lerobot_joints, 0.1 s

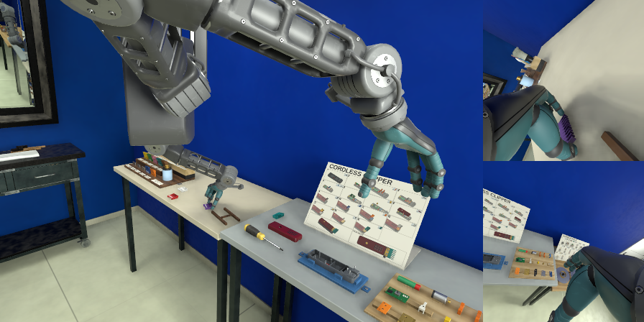R joints 38 126 -49 124 106 -34 8, 392 -509 1340, 0 0 -100, 100 0 0, 96, tips 15 -12 123, 21 106 124, 4 106 125, -13 107 122. L joints -22 30 -11 96 -3 -101 106, 201 443 875, -38 -4 -92, 12 -99 0, 38, tips 15 -10 125, 15 -83 126, 6 -44 74, -10 -40 66. Torso joints 617. Base. Camera 11 -914 1534, 23 93 -30, 97 -24 3
{"right_j1.pos": 37.9, "right_j2.pos": 126.1, "right_j3.pos": -49.0, "right_j4.pos": 123.8, "right_j5.pos": 106.1, "right_j6.pos": -34.3, "right_j7.pos": 8.1, "right_grip.pos": 100, "right_thumb_x.pos": 15.0, "right_thumb_y.pos": -12.1, "right_thumb_z.pos": 123.1, "right_index_x.pos": 21.1, "right_index_y.pos": 105.7, "right_index_z.pos": 124.2, "right_middle_x.pos": 4.0, "right_middle_y.pos": 106.3, "right_middle_z.pos": 125.3, "right_ring_x.pos": -12.5, "right_ring_y.pos": 106.7, "right_ring_z.pos": 121.6, "left_j1.pos": -21.8, "left_j2.pos": 30.4, "left_j3.pos": -11.2, "left_j4.pos": 95.8, "left_j5.pos": -3.3, "left_j6.pos": -100.8, "left_j7.pos": 105.7, "left_grip.pos": 40, "left_thumb_x.pos": 14.8, "left_thumb_y.pos": -10.2, "left_thumb_z.pos": 124.6, "left_index_x.pos": 15.4, "left_index_y.pos": -83.0, "left_index_z.pos": 125.5, "left_middle_x.pos": 6.4, "left_middle_y.pos": -43.6, "left_middle_z.pos": 73.8, "left_ring_x.pos": -9.8, "left_ring_y.pos": -40.4, "left_ring_z.pos": 66.1, "t1.pos": 617.2, "forward.pos": 0.0, "left.pos": 0.0, "turn_left.pos": 0.0}

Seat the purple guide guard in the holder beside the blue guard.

{"right_j1.pos": 37.9, "right_j2.pos": 126.1, "right_j3.pos": -49.1, "right_j4.pos": 123.8, "right_j5.pos": 106.2, "right_j6.pos": -34.3, "right_j7.pos": 8.0, "right_grip.pos": 100, "right_thumb_x.pos": 14.9, "right_thumb_y.pos": -12.0, "right_thumb_z.pos": 123.1, "right_index_x.pos": 21.1, "right_index_y.pos": 105.6, "right_index_z.pos": 124.3, "right_middle_x.pos": 3.9, "right_middle_y.pos": 106.3, "right_middle_z.pos": 125.3, "right_ring_x.pos": -12.6, "right_ring_y.pos": 106.7, "right_ring_z.pos": 121.6, "left_j1.pos": -21.8, "left_j2.pos": 30.3, "left_j3.pos": -11.3, "left_j4.pos": 95.8, "left_j5.pos": -3.4, "left_j6.pos": -100.7, "left_j7.pos": 105.8, "left_grip.pos": 37, "left_thumb_x.pos": 14.7, "left_thumb_y.pos": -13.2, "left_thumb_z.pos": 124.6, "left_index_x.pos": 14.9, "left_index_y.pos": -80.0, "left_index_z.pos": 125.5, "left_middle_x.pos": 6.4, "left_middle_y.pos": -43.6, "left_middle_z.pos": 73.9, "left_ring_x.pos": -9.8, "left_ring_y.pos": -40.4, "left_ring_z.pos": 66.2, "t1.pos": 617.2, "forward.pos": -0.1, "left.pos": 0.2, "turn_left.pos": 0.0}
